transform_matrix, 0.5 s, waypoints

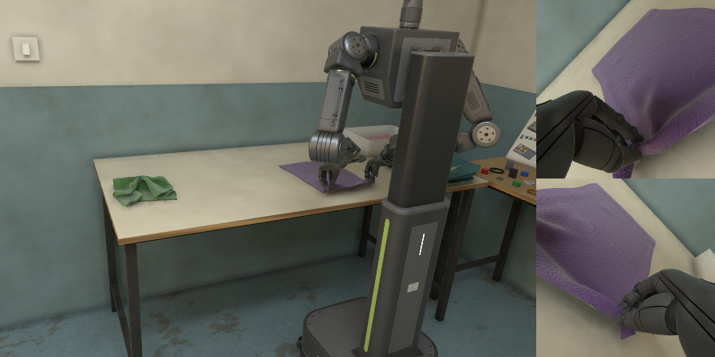R 219 -93 37, 3 0 -100, 100 -1 3, 2, tips 14 46 103, 18 60 106, 4 60 105, -10 54 102, -23 56 92. L 236 99 36, 2 0 -100, -100 0 -2, 0, tips 13 -30 105, 23 -41 105, 3 -43 106, -11 -38 102, -23 -40 91. Base. Camera -1075 1063 658, 83 -44 -36, -45 -89 6
right matrix: 0.007 1.000 0.029 0.219 1.000 -0.007 -0.004 -0.093 -0.003 0.029 -1.000 0.037; gripper: 0.002; thumb: 0.014 0.046 0.103; index: 0.018 0.060 0.106; middle: 0.004 0.060 0.105; ring: -0.010 0.054 0.102; little: -0.023 0.056 0.092
left matrix: -0.002 -1.000 0.025 0.236 -1.000 0.002 -0.001 0.099 0.001 -0.025 -1.000 0.036; gripper: 0.000; thumb: 0.013 -0.030 0.105; index: 0.023 -0.041 0.105; middle: 0.003 -0.043 0.106; ring: -0.011 -0.038 0.102; little: -0.023 -0.040 0.091
base: 0.000 0.000 0.000

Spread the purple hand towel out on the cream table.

right matrix: 0.006 1.000 0.016 0.211 1.000 -0.006 -0.003 -0.092 -0.003 0.016 -1.000 0.026; gripper: 0.000; thumb: 0.015 0.061 0.095; index: 0.017 0.047 0.102; middle: 0.003 0.054 0.104; ring: -0.011 0.055 0.102
left matrix: -0.002 -1.000 0.012 0.228 -1.000 0.002 -0.001 0.100 0.001 -0.012 -1.000 0.025; thumb: 0.015 -0.055 0.094; index: 0.017 -0.030 0.100; middle: 0.004 -0.036 0.102; ring: -0.011 -0.039 0.102
